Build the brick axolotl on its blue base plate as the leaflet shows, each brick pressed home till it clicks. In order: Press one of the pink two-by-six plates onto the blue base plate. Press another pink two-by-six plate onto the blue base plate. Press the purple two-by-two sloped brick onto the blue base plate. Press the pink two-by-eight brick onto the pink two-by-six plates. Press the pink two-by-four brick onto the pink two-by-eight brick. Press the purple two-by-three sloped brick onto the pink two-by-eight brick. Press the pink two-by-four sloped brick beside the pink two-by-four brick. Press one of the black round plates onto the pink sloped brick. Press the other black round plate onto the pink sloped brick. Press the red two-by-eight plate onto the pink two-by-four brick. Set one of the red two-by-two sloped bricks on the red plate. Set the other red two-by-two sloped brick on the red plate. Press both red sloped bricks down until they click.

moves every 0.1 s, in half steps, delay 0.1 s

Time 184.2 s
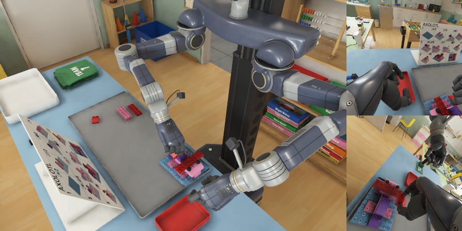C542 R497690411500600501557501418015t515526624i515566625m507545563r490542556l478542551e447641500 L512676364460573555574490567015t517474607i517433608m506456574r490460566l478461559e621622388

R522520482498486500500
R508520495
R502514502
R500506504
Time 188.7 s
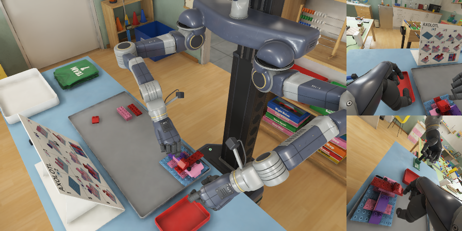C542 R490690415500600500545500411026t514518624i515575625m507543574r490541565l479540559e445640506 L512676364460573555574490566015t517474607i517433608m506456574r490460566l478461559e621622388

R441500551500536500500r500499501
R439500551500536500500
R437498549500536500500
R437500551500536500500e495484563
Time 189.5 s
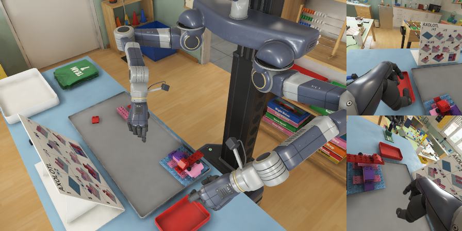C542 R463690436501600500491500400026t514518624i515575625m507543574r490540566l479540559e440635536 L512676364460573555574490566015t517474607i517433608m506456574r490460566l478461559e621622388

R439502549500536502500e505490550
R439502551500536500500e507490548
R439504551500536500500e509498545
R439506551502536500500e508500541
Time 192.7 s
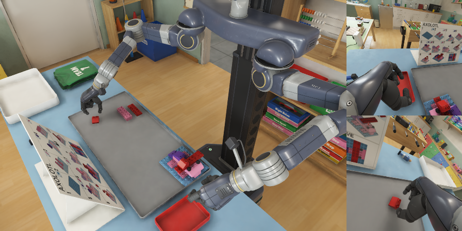C542 R397703486500600499401500487026t514518624i515575625m507543574r490540566l479540559e448640565 L512676364460573555574490566015t517474607i517433608m506456574r490460566l478461559e621622388

R500530502
R502526502
R502520502
R502514500
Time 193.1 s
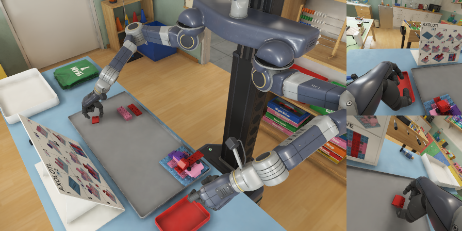C542 R397710486501600499401500487026t514518624i515575625m507543574r490540566l479540559e448645565 L512676364460573555574490566015t517474607i517433608m506456574r490460566l478461559e621622388

R502510500e497502494
R500504502e498496496
hold
hold
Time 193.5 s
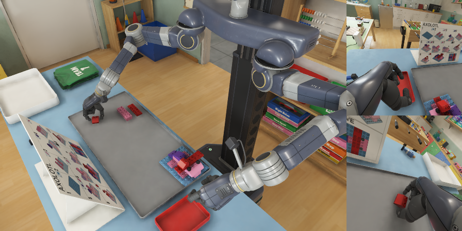C542 R397712486500600500401500487026t514518624i515575625m507543574r490540566l479540559e448645564 L512676364460573555574490566015t517474607i517433608m506456574r490460566l478461559e621622388

hold
Rt501505500i500495500
hold
Ri500495500
Rt500503500i500495500
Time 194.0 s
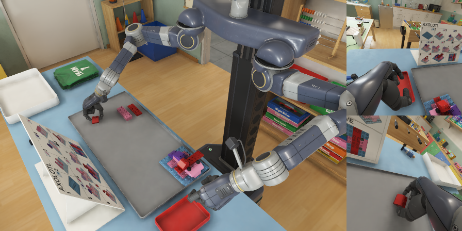C542 R397712486500600500401500487019t515523624i515571625m507543574r490540566l479540559e448645564 L512676364460573555574490566015t517474607i517433608m506456574r490460566l478461559e621622388

Rt500503500i500495500
Rt500503500i500495500
Rt500499500i500499500
Rt500507499i501492498m500500499r500500499
R502500502t501515496i502485495m500500497r500500497l500500497
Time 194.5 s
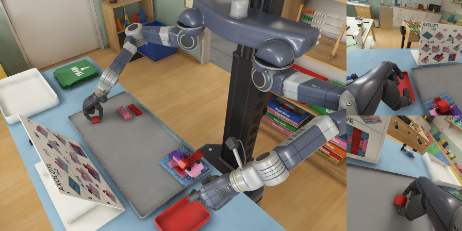C542 R397712486500600499401500487017t515523624i515568626m507543574r490540566l479540559e448645564 L512676364460573555574490566015t517474607i517433608m506456574r490460566l478461559e621622388

Rt502520495i503481494
Rm500500497r500500497l501500497
Rt502520494i503481494m500500497r500500497l501501498
Rm500500497r500500497l501501498
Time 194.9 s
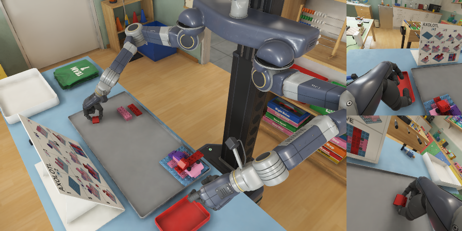C542 R397712486500600499401500487015t515525624i516566625m507544570r490540562l479540556e448645564 L512676364460573555574490566015t517474607i517433608m506456574r490460566l478461559e621622388

Rm500500497r500500497l500500498
Rt502519495m500500497r500500497l500500498
R502494500
R502484500m500500497r500501498l500501498
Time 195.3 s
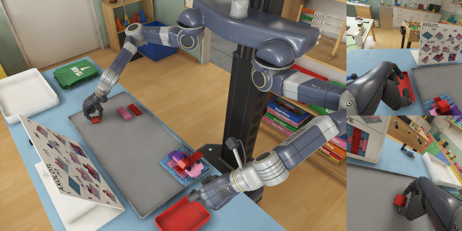C542 R397712486500600500401500487014t515525624i516566625m507544567r491540559l479540553e448645564 L512676364460573555574490566015t517474607i517433608m506456574r490460566l478461559e621622388

R513470495500494502500
R531458485502484502500
R547456473502476500500m500501498r499501499l500501499e498474504
R560460463500470498500e498474502
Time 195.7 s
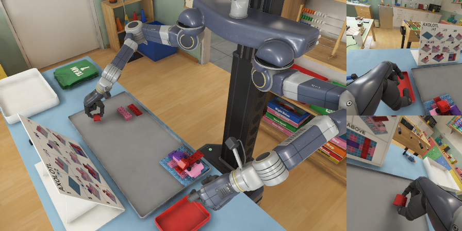C542 R401705484500600500402500479014t515525624i516566625m507544565r491541558l479541552e448642565 L512676364460573555574490566015t517474607i517433608m506456574r490460566l478461559e621622388

R566466461500464500500e498476500
R568474461500464500500r500501499e498484498
R570478460498464500500e497488494
R570480458498464500500
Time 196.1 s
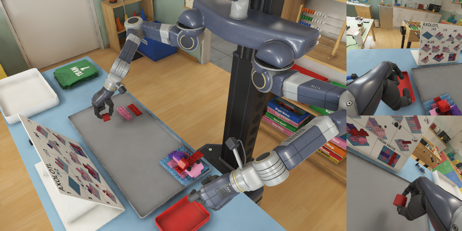C542 R418698474499600500413499451015t515525624i516566625m507545563r490542556l478542551e448636565 L512676364460573555574490566015t517474607i517433608m506456574r490460566l478461559e621622388

R570484458500464498500
R570484458500464498500
R568486459500462500500e490488479
R568488459500462500500e487486475
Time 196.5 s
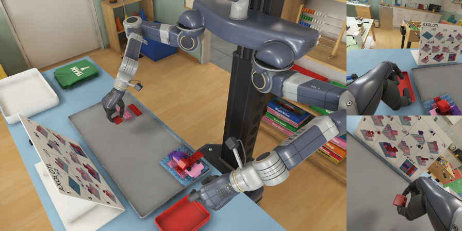C542 R431695465500600500427500431015t515525624i516566625m507545563r490542556l478542551e447636563 L512676364460573555574490566015t517474607i517433608m506456574r490460566l478461559e621623388

R570490460500464500500e487494471
R570490460500464500500e487500469
R568490461500464500500e488494467
R570490458500464498500e488494461 Le498502498
